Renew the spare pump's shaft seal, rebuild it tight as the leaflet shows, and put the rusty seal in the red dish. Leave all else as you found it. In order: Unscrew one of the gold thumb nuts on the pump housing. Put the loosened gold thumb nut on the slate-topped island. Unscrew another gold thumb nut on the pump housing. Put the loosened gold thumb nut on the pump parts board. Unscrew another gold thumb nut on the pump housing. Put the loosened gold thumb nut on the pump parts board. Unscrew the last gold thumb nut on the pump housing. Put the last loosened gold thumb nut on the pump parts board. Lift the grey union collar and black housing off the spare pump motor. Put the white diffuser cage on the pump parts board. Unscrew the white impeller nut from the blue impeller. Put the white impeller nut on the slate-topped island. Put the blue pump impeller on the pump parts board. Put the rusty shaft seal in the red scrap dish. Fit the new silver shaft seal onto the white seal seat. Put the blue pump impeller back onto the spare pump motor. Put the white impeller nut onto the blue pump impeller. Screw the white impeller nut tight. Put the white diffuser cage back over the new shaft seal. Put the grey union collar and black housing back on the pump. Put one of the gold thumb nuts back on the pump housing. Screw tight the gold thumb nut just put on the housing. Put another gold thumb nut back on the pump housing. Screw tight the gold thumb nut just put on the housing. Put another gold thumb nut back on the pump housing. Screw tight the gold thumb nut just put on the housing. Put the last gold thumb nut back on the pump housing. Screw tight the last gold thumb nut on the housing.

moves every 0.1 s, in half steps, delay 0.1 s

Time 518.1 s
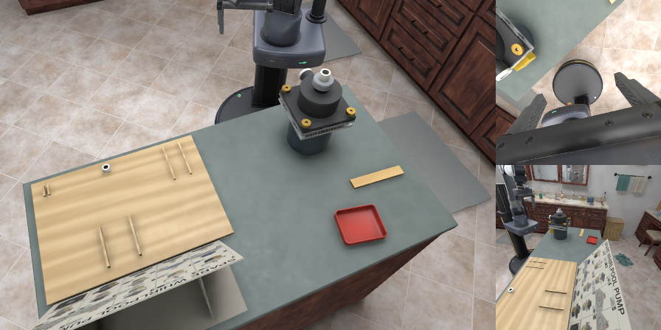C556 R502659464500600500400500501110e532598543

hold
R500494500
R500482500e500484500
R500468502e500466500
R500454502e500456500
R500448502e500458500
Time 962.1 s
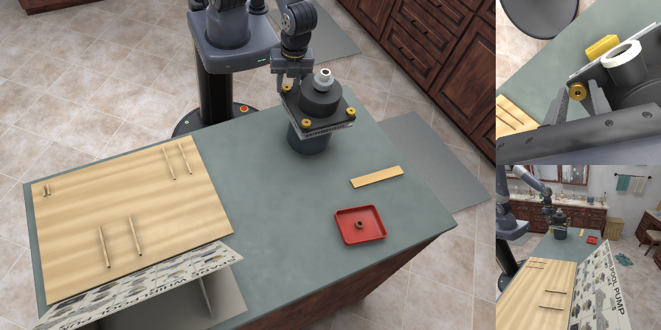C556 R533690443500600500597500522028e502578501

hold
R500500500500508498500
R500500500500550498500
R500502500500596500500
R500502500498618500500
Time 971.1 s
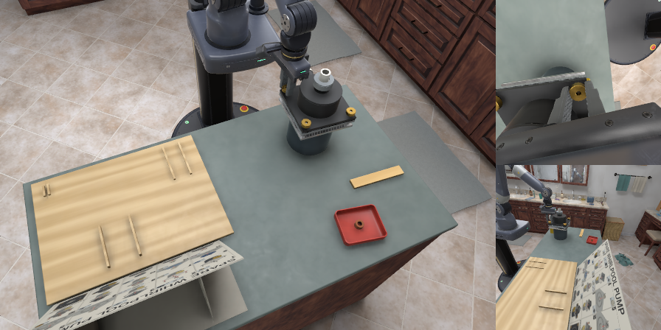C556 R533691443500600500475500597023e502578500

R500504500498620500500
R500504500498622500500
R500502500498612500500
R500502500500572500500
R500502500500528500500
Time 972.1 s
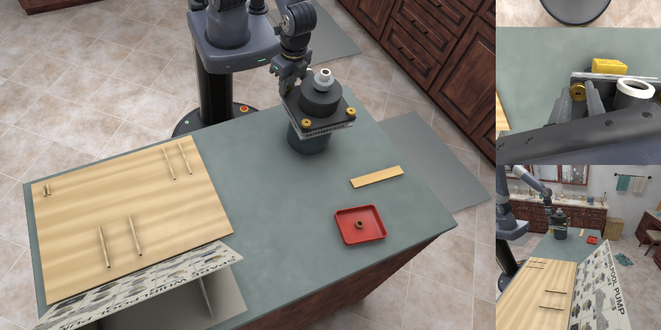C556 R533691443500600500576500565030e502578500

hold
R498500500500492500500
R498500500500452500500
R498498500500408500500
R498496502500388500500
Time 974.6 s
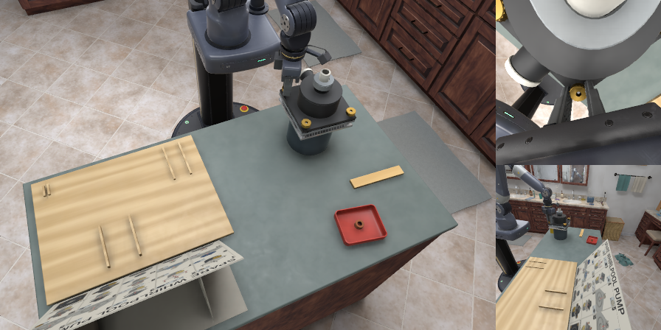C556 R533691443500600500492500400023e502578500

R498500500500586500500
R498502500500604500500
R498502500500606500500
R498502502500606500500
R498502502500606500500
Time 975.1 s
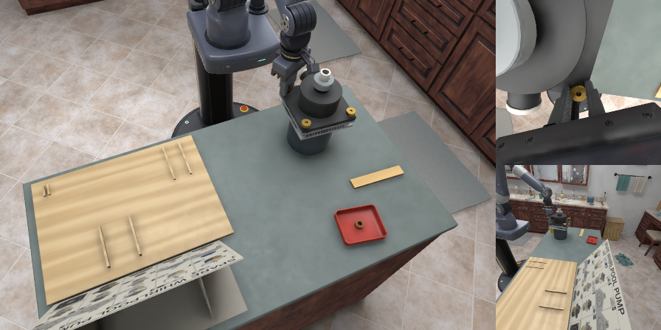C556 R533691443500600500421500438023e502578500

R500502502500608500500
R500502502500608500500
R500502502500606500500
R500502502500606500500
R500502502500608500500
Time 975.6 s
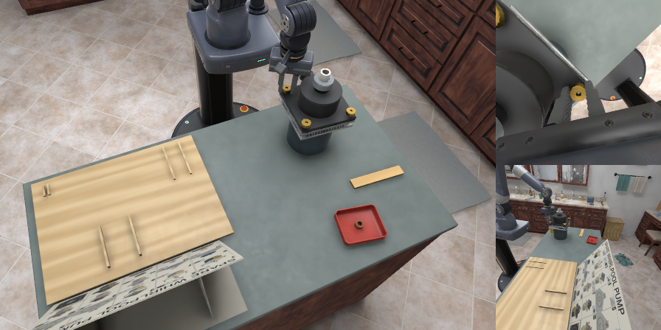C556 R533691443500600500406500533023e502578500

R500502502500608500500
R500502500500610500500
R502502500500600500500
R502502500500564500500
hold
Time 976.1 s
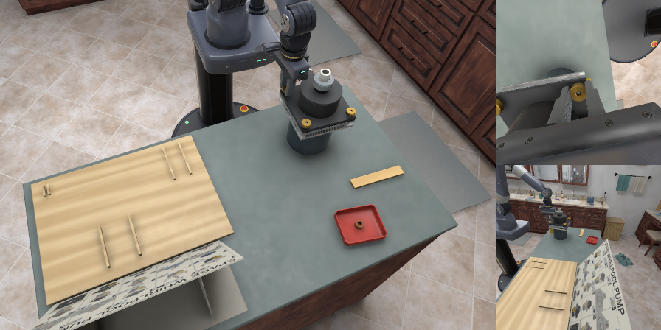C556 R533691443500600500465500594023e502578500

hold
R500502500
R500502500500510498500
R500502500500534498500
R500502500500560500500
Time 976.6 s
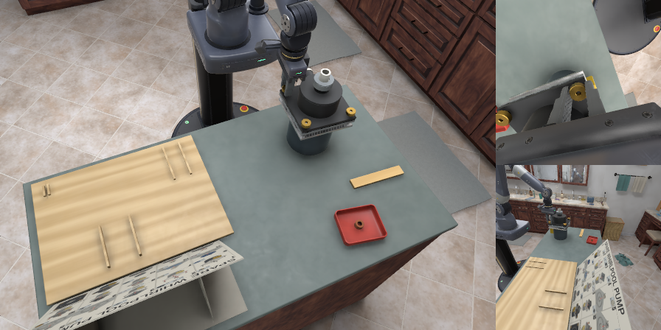C556 R533691443500600500476500597024e502578500

R500502500500570500500
R500502500498566500500
R498502500500544500500
hold
hold
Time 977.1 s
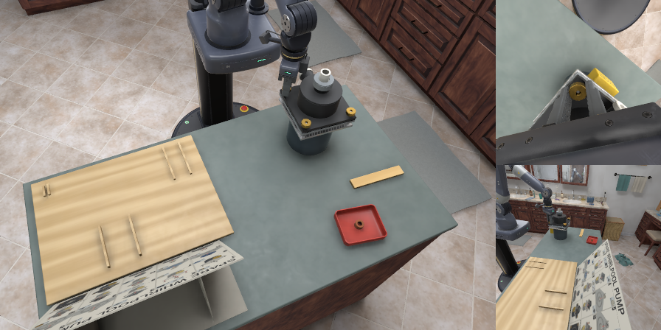C556 R533691443500600500527500596025e502578500

hold
R498500500500500500518
hold
hold
hold
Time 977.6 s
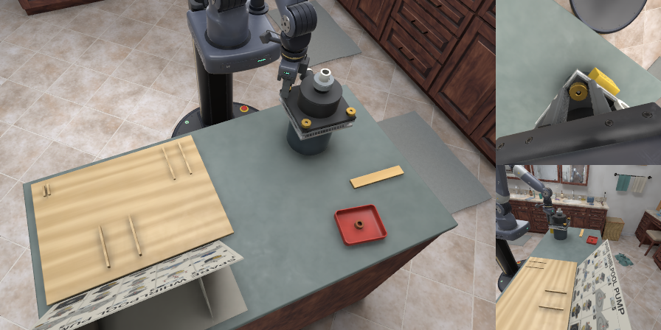C556 R533691443500600500528500596042e502578500

hold
hold
R500480502
R497458504498494500528
R492438513498470500500
R485428526500444500500
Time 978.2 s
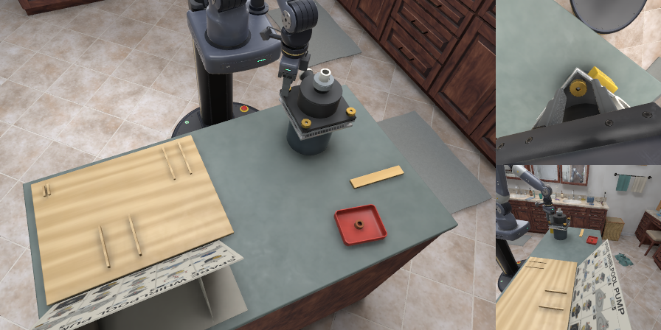C556 R533687443500600500527500596048e501577503

R478428539502420500500
R473434548502402500500
R472442552500394500500
R472448554500396500500
R468450559502400500500
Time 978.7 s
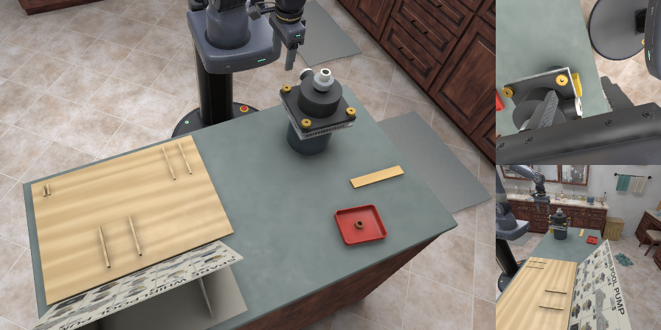C556 R528669453500600499453501588070e491573521

R468450559502412500500
R475460548500436500500
R481470535500460500500
R488486518502480502500
R495496505
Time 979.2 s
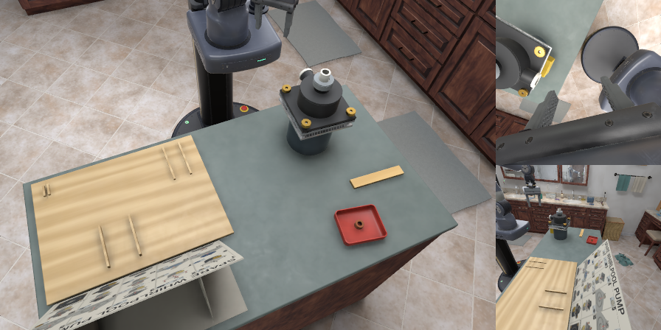C556 R521657467501600499407501537070e482574538

R500500500
hold
hold
hold
hold
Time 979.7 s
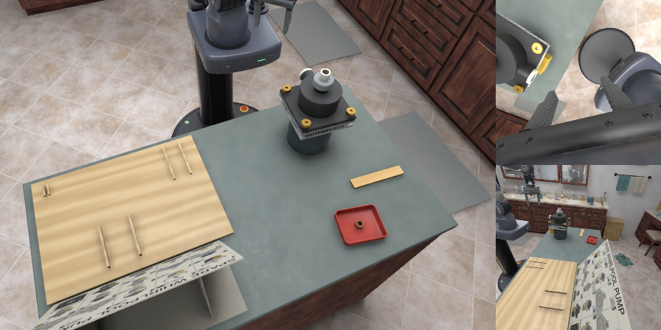C556 R520657467500600500406500534070e482574539

hold
hold
hold
hold
hold
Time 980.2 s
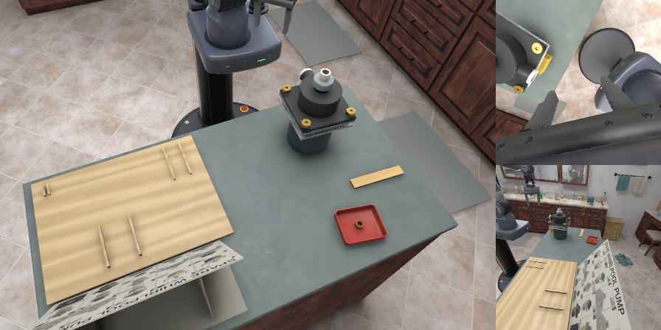C556 R520657467500600500406500534070e482574539

done
